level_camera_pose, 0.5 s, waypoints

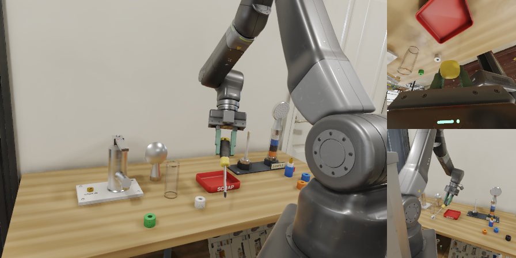R 117 275 782, -2 88 -48, 100 0 -4, 31. Base. Camera 415, 2 26 96, 100 -8 0
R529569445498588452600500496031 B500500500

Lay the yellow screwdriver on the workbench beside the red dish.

R549584448456570444579500439023
